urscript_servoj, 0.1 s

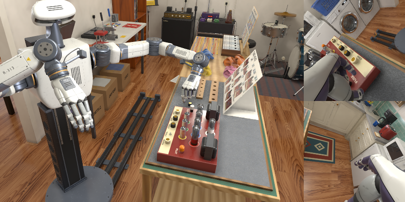R joints 106 45 -71 111 77 -98 62, 524 -167 335, 0 0 -100, 100 0 0, 96, tips 15 -12 123, 21 106 124, 4 106 125, -13 107 122, -28 104 102. L joints 76 82 -77 79 125 -85 -85, 459 494 113, 1 0 -100, -19 98 0, 21, tips 15 -22 125, 15 -72 126, 7 -44 74, -10 -40 66, -21 -40 59. Torso joints 703. Base. Camera 1146 -461 788, -61 61 -51, 70 71 2
servoj([1.8455, 0.7917, -1.2473, 1.9340, 1.3475, -1.7093, 1.0852]) # right
rq_move(0) # right
set_thumb([0.015, -0.012, 0.123]) # right
set_index([0.021, 0.106, 0.124]) # right
set_middle([0.004, 0.106, 0.125]) # right
set_ring([-0.013, 0.107, 0.122]) # right
set_little([-0.028, 0.104, 0.102]) # right
servoj([1.3333, 1.4374, -1.3418, 1.3761, 2.1868, -1.4753, -1.4861]) # left
rq_move(198) # left
set_thumb([0.015, -0.022, 0.125]) # left
set_index([0.015, -0.072, 0.126]) # left
set_middle([0.007, -0.044, 0.074]) # left
set_ring([-0.010, -0.040, 0.066]) # left
set_little([-0.021, -0.040, 0.059]) # left
set_torso([0.703])
set_base([0.000, 0.000, 0.0000])

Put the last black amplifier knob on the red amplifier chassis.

servoj([1.2794, 1.4933, -1.3476, 1.2926, 2.2123, -1.4606, -1.5719]) # left
set_thumb([0.015, -0.021, 0.124]) # left
set_middle([0.007, -0.043, 0.075]) # left
set_little([-0.021, -0.039, 0.060]) # left
set_base([0.000, 0.000, -0.0003])
